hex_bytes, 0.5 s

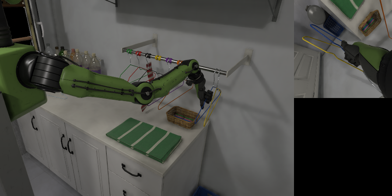R 349 499 945, 86 37 -36, -12 82 55, 0, tips 55 100 78, 23 50 64, 5 50 65, -12 47 63. Base. Camera 1733, 1 46 89, 100 -2 0

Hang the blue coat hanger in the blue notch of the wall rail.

80481880E7E18177E5FFF80080080080C8087D58008077D980080E7CD800800800
